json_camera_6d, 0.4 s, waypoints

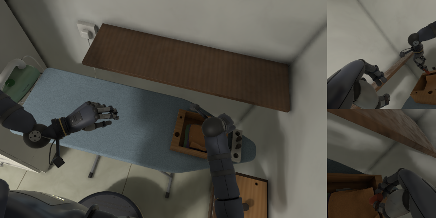R 217 83 916, -6 46 88, 76 -55 34, 12, tips 15 31 125, 24 59 126, 6 56 125, -10 43 56, -22 42 51. L -176 35 745, 62 3 79, -64 60 48, 24, tips 15 -27 124, 23 -67 125, 7 -66 125, -10 -40 66, -21 -39 60. Base. Camera 1833, 7 -47 -88
{"right": {"position": [0.217, 0.083, 0.916], "rotation": [-0.645, -0.695, 0.317, 0.761, -0.551, 0.341], "gripper": 0.012, "thumb": [0.015, 0.031, 0.125], "index": [0.024, 0.059, 0.126], "middle": [0.006, 0.056, 0.125], "ring": [-0.010, 0.043, 0.056], "little": [-0.022, 0.042, 0.051]}, "left": {"position": [-0.176, 0.035, 0.745], "rotation": [0.458, 0.797, -0.394, -0.640, 0.603, 0.476], "gripper": 0.024, "thumb": [0.015, -0.027, 0.124], "index": [0.023, -0.067, 0.125], "middle": [0.007, -0.066, 0.125], "ring": [-0.010, -0.040, 0.066], "little": [-0.021, -0.039, 0.060]}, "base": [0.000, 0.000, 0.000]}

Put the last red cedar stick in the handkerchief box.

{"right": {"position": [0.102, 0.085, 0.910], "rotation": [-0.736, -0.619, 0.274, 0.674, -0.630, 0.386], "gripper": 0.000, "thumb": [0.016, 0.046, 0.121], "index": [0.022, 0.050, 0.123], "middle": [0.005, 0.051, 0.123], "ring": [-0.010, 0.043, 0.056], "little": [-0.022, 0.042, 0.051]}, "left": {"position": [-0.177, 0.035, 0.745], "rotation": [0.458, 0.797, -0.394, -0.640, 0.603, 0.476], "gripper": 0.024, "thumb": [0.015, -0.027, 0.124], "index": [0.023, -0.067, 0.125], "middle": [0.007, -0.066, 0.125], "ring": [-0.010, -0.041, 0.066], "little": [-0.021, -0.039, 0.060]}, "base": [0.000, 0.000, 0.000]}
